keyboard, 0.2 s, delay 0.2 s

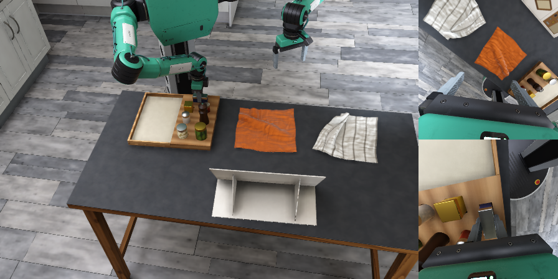R -123 1310 1474, 0 100 0, 15 0 99, 27. L 256 1009 1324, 0 100 0, -94 0 -33, 110. Base. Camera 1363, -4 74 67, 100 6 0

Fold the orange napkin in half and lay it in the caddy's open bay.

R> a1 z17
